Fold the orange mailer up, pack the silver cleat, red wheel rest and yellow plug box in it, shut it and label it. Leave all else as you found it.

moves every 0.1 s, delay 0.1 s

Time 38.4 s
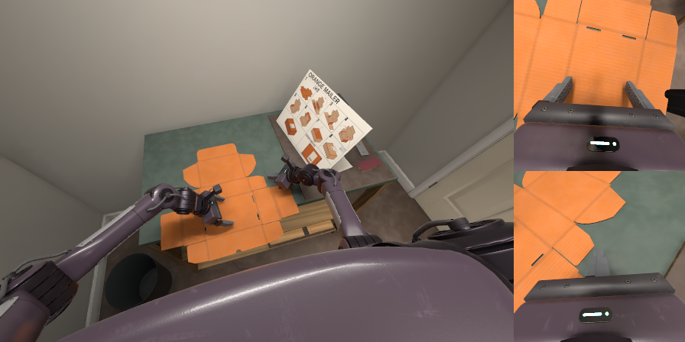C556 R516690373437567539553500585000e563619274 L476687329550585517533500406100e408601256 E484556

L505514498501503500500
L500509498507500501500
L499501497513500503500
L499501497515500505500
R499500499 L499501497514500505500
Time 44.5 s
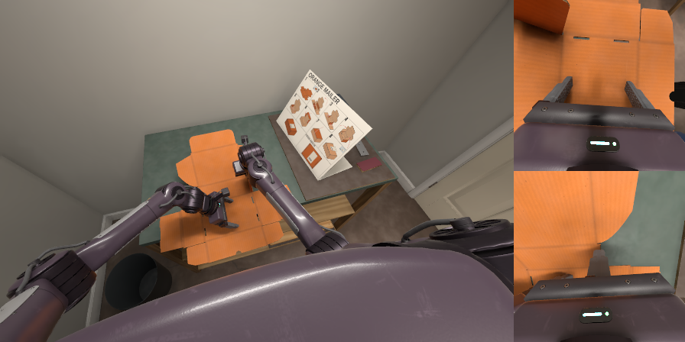C556 R493673365490595530595500531000e545619273 L480691329552584514526500403100e412602259 E484556

R509500473503500501500
R509503473504500501500
R509506474503500501500
R509509475503500501500
R507512482
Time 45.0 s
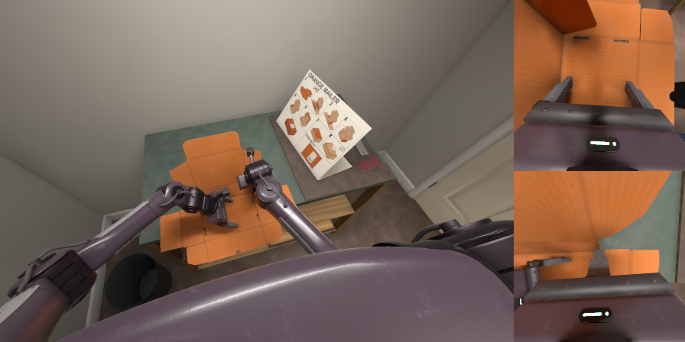C556 R497672352487591538595500531000e556622260 L479691329552584514526500403100e412602260 E484556

R505514488501500500500
R503512495
R502511499
hold
hold
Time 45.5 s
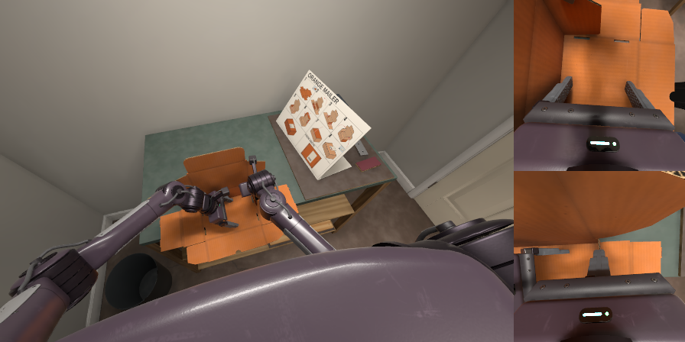C555 R498673348487590540595500531000e561622256 L479691330552584514527500404100e412602261 E484556

R503509499499502500500 L488489492501493499460
R504509496499503500500 L475474486502488498460
R503509496 L466468485503486497460
R501507498 L461472485503486496500e463485460
L456482487503487496460
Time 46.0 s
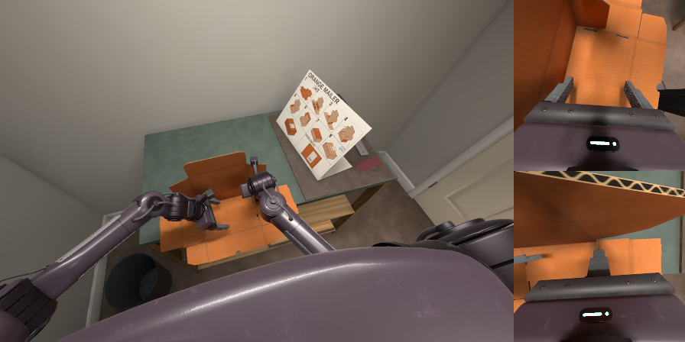C556 R499674347487591540596501529000e562622254 L468681324551582525542502409089e400600247 E484556

L453491490503487496460
L452497492502487496460
L451498493502487496460
L450499493503487496460
L452500496503487497464
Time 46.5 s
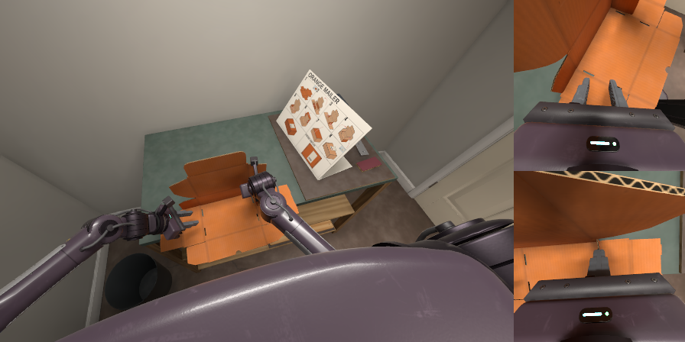C556 R499674347488591541596500528000e562622254 L441677319548577541564501423029e387591228 E484556

L458503511503487497500
L466507527503487497500
R501507498499500500500 L478509540503487497500
L491510544502488497500
L509507531501492498500
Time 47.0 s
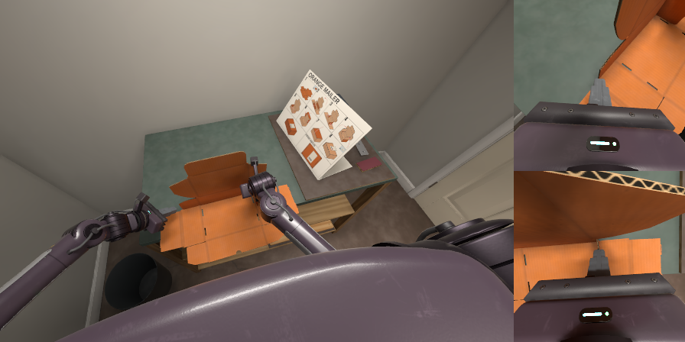C556 R499674347488590541596500528000e563622255 L422681331541572556581501441000e387592226 E484556

L522503513500496500500
L521501493497494503500
L516501480494490504500e498499487
L517500477492487504500
L520500479492487504500
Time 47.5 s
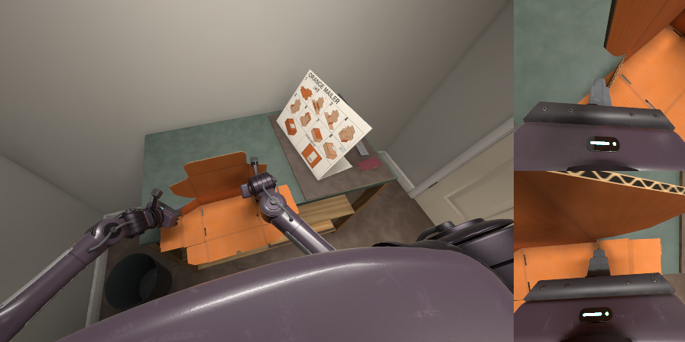C556 R499674347488590541596500528000e563622254 L430683332530576558589500454000e391596227 E484556

L520500485493489503500
L516500492494491502500
L513499495495492502500
L513499495495492502500
L514500496495491501500
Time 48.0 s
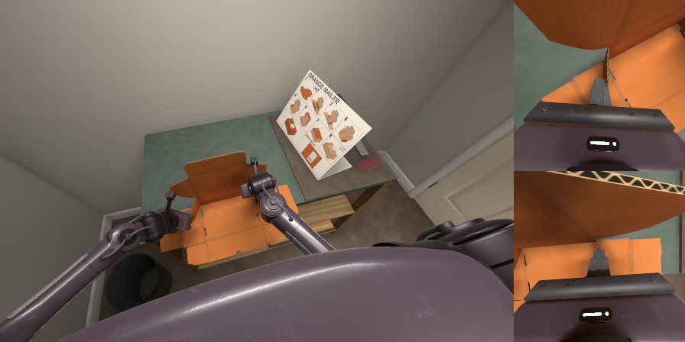C556 R499674347488590541596500528000e562622254 L438683326515584552596500472000e393599225 E484556

L514500497496490501500
L514500497496490501500
L514500498495490500500
L516500500495490500500
L517500502496490500500
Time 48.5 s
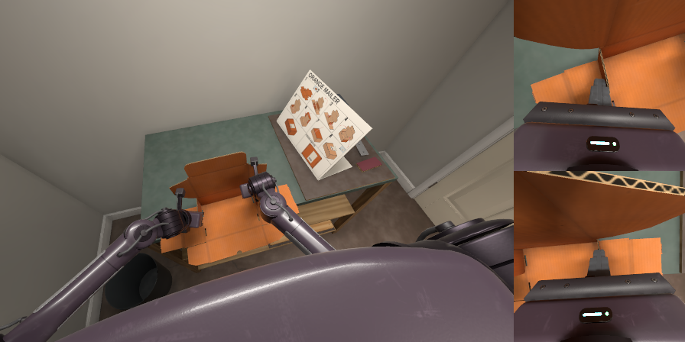C556 R499674347488590541596500528000e563622255 L445683325504588546600500492000e399604227 E484556

L517500503497490500500
L516500505497490500500
L513500506498490500500
L511499507500490500500
L511500507500491500500
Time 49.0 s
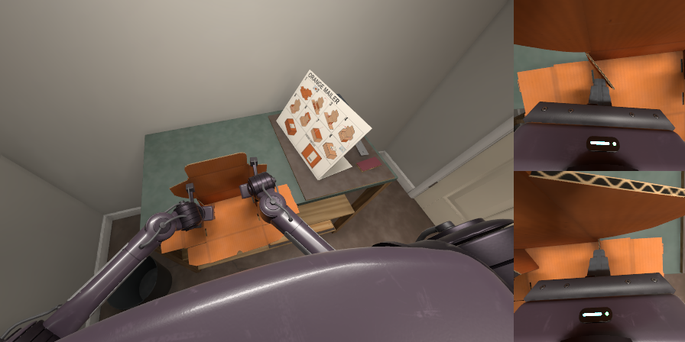C556 R498674346487590541596501529000e562622254 L452683327495591542599500511000e407610231 E484556

L510500508500491500500
L511499512500491500500
L511499516500492500500
L508499518500495500500
L505499516
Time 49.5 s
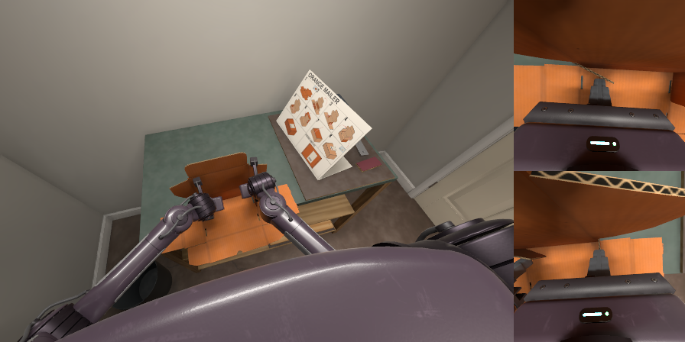C556 R498674346487590541596501529000e562622254 L457683334488591540596500528000e415613238 E484556

L503499510
hold
L500499500
hold
hold
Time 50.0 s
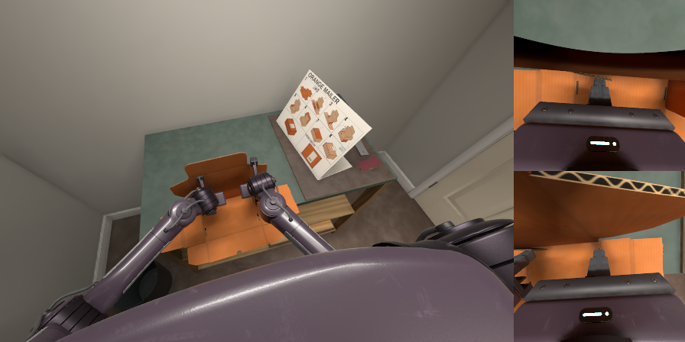C556 R498674346487590541596501528000e562622254 L458683337488591540596500528000e418614241 E484556

hold
hold
L500501500
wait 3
L508498486507504500500
L517497471513509500500e462483488
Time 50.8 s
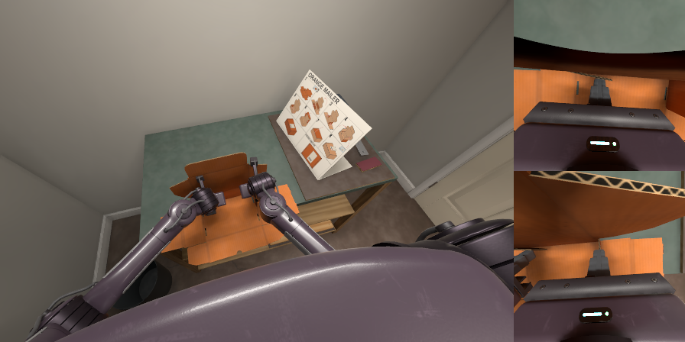C556 R498674346487590541596501528000e562622254 L457683337488591540596500528000e418614241 E484556

L521498462515511500500
L521499463515511500500
L523502465514511499500
L526504467514511499500
L526505468515510500500
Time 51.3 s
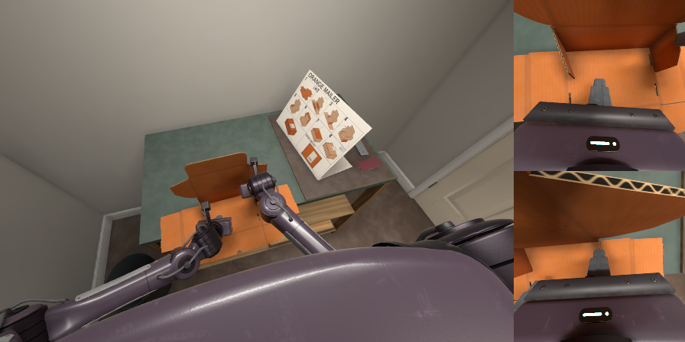C556 R499674346487590541596501528000e562622254 L470683318500575566600494506000e402605238 E484556

L527505468515510500500
L527505469515510500500
L527504469515510500500e518513494
L527505468515510500500e519513493
L528505468515511500500e521514490
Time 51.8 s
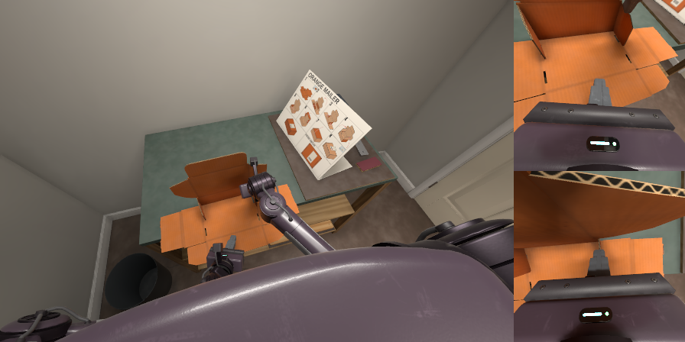C556 R498674347487590541596501528000e562622255 L483685302514557581599495487000e408610236 E484556

L528505467514511500500e523514488
L526507470513509500500e525514482
L517524485508505500500e529514481
L508539503503502500500
L509529525
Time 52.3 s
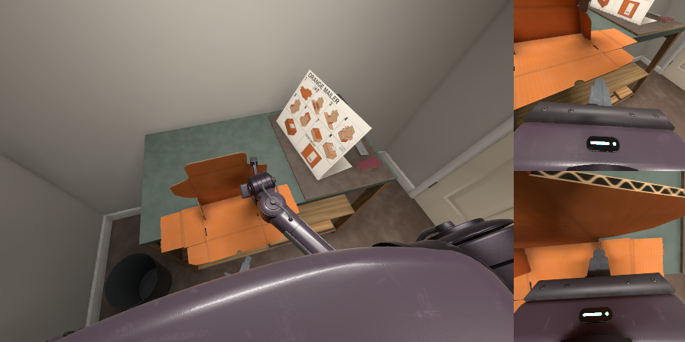C556 R498674347487590541596501528000e562622255 L496692287529536589595500469000e422618228 E484556

L512509538
L508490528
L502479510
L499474502e480493508
L498472504
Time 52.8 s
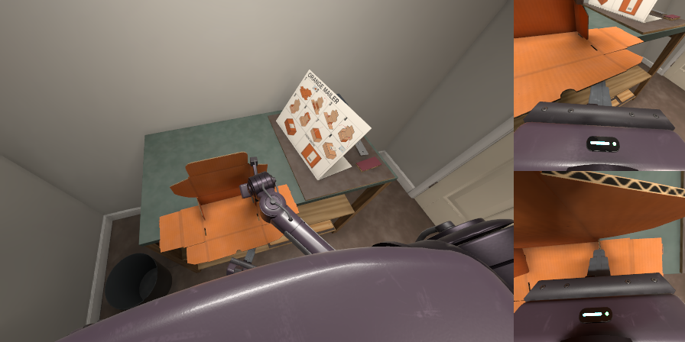C556 R498674347487590541596501528000e561622254 L499694299529536589595500469000e426619231 E484556

L497472510
L496473516
L496476524
L496481530
L496489534e495493518
